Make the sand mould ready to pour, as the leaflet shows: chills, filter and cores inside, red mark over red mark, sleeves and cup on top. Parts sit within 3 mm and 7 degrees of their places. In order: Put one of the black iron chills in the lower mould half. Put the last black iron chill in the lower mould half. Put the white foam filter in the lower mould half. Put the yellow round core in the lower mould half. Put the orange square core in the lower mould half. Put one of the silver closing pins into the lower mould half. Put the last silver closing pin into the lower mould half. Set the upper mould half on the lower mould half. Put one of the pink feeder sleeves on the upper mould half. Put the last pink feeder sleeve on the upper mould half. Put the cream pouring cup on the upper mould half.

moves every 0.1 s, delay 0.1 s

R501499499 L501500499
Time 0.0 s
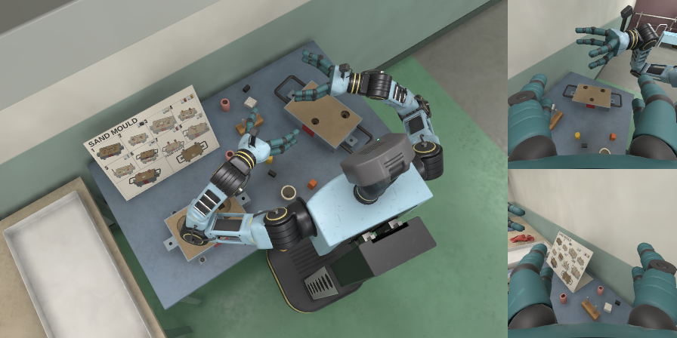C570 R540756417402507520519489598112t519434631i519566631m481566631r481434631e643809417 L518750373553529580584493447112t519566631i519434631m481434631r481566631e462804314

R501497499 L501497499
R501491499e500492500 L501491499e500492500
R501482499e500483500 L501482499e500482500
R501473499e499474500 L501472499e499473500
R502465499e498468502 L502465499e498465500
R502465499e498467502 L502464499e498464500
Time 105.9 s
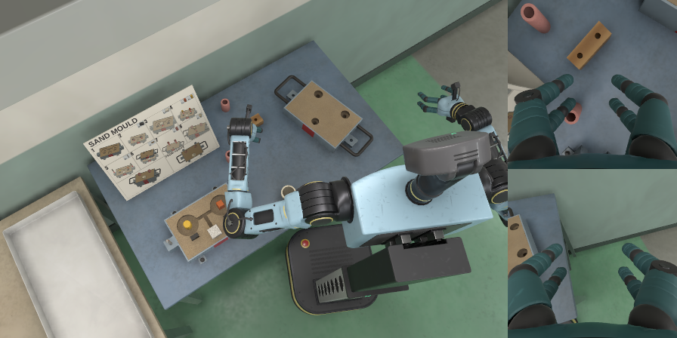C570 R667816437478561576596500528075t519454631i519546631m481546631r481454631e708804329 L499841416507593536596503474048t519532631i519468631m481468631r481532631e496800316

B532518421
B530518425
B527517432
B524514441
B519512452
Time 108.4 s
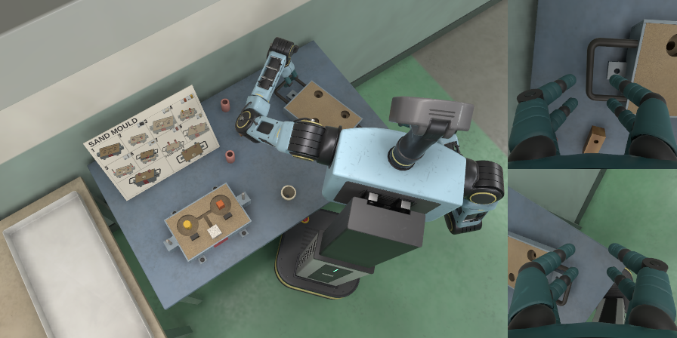C570 R647838418490588546586531459042t519471631i519529631m481529631r481472631e673819325 L533847476508599511577501436042t519529631i519471631m481471631r481529631e503799397

R439526470485509516500 L505508509494503506500
R442527472486508515500 L504509508494502505500
R446527476486508514500e469501492 L504510506494502505500
R456528483489507512500 L502511504
R467527490491505509500 L502511501
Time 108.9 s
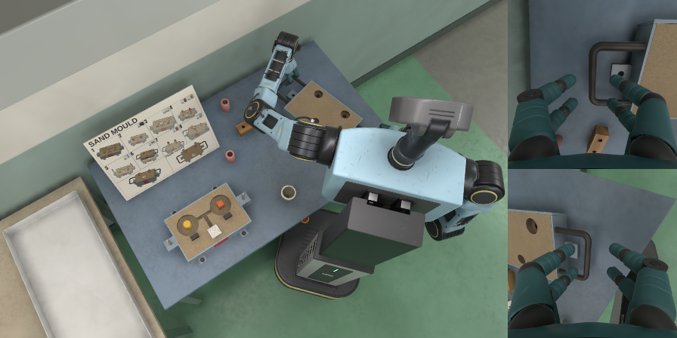C570 R624848407477593530573537443042t519471631i519529631m481529631r481471631e659820320 L534851480501600501575500433042t519529631i519471631m481471631r481529631e510798405

R480520495
hold
hold
hold
R500500499
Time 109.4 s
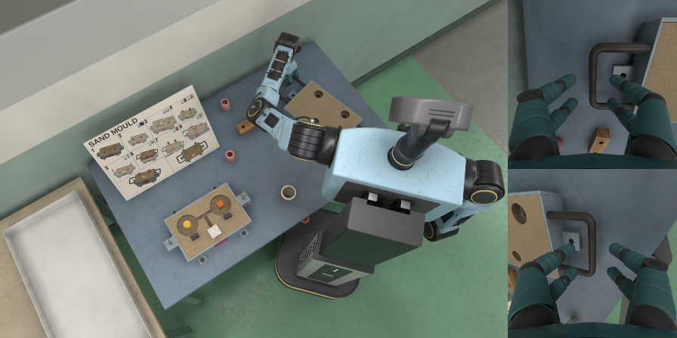C570 R617854405473593525569537438042t519471631i519529631m481529631r481471631e654820320 L534854480500600500574500433042t519529631i519471631m481471631r481529631e512798407

hold
hold
R501500499
hold
R502500499 L501499498
hold
hold
R501500499
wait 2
R497512502500501501500 L501511499500501500500
R493523504 L500524499
R489532506 L500533498
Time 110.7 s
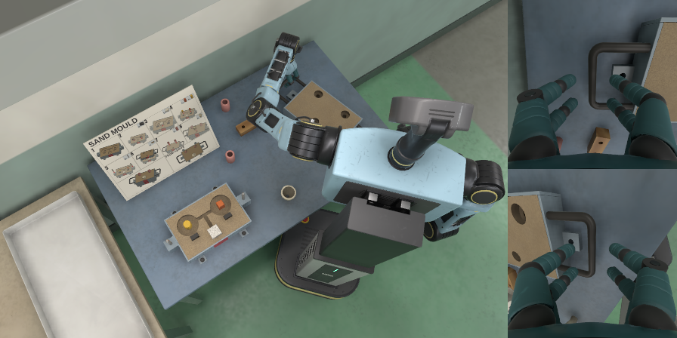C570 R617855405472593525569537438042t519471631i519529631m481529631r481471631e654820320 L535854480500600500574500433042t519529631i519471631m481471631r481529631e512798407

R489532506 L500534499
R492524504 L500524498
L500514498
hold
R500501499
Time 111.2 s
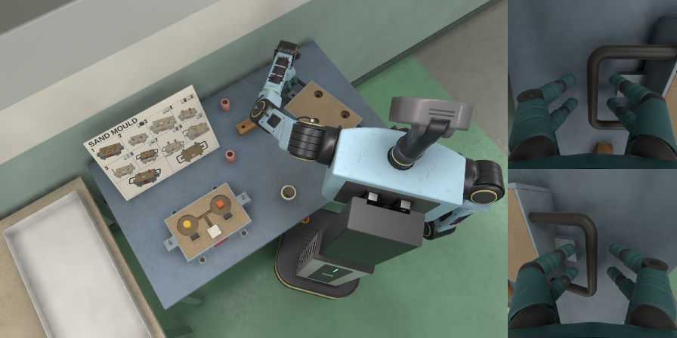C570 R614866408472593525568538437042t519471631i519529631m481529631r481471631e652820321 L534865480500600500574500432042t519529631i519471631m481471631r481529631e516800406

hold
hold
Rt500505500i500495500m500495500r500505500 Lt500495500i500505500m500505500r500496500
L501498499
R501499499t500505500i500495500m500495500r500505500 Lt500495500i500505500r500496500
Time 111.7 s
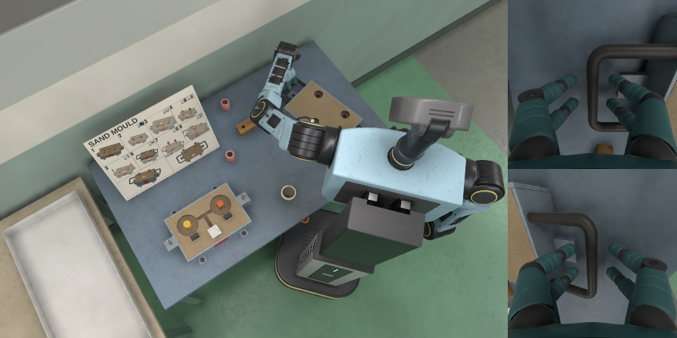C570 R613866408472593525568538437038t519473631i519527631m481527631r481473631e652820321 L534866480500600500574500432037t519527631i519474631m481473631r481527631e516800406

Rt500505500i500495500m500495500r500505500 Lt500495500i500505500m500504500r500496500
Rt500504500i500495500m500495500r500505500 Lt500495500i500505500m500504500r500496500
Rt500504500i500495500m500495500r500505500 Lt500495500i500505500m500504500r500496500
R500499499t500504500i500495500m500495500r500505500 Lt500495500i500505500m500504500r500496500
Rt500504500i500495500m500495500r500505500 Lt500495500i500505500m500504500r500496500
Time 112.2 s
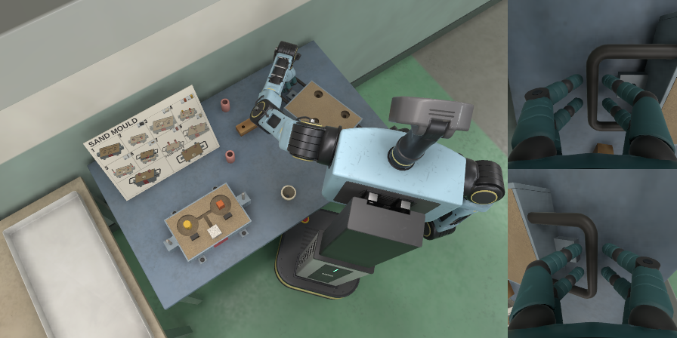C570 R614866408472593525568538437023t519480631i519520631m481520631r481481631e652820321 L534865480500600500574500432022t519519631i519481631m481479631r481521631e515800406

Rt500504500i500495500m500495500r500505500 Lt500495500i500505500m500504500r500496500
Rt500504500i500495500m500495500r500505500 Lt500495500i500505500m500504500r500496500
Rt500504500i500495500m500495500r500505500 Lt500495500i500505500m500504500r500496500
Rt500504500i500495500m500495500r500505500 Lt500495500i500505500m500504500r500496500
Rt500504500i500495500m500495500r500505500 Lt500495500i500505500m500504500r500496500
